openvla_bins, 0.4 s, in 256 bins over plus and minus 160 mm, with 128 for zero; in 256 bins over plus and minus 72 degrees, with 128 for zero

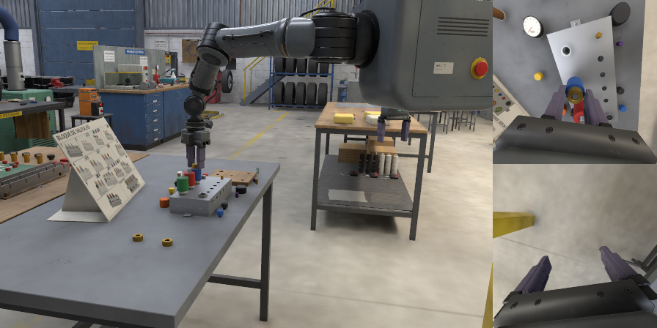R 559 -98 1668, -2 97 23, -96 5 -29, 94. L -177 1 1531, -2 97 23, 79 16 -59, 35. Base. Camera 485, 2 -97 -23

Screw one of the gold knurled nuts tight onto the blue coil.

128 128 128 128 128 128 255 128 128 128 130 41 107 96 128 128 128
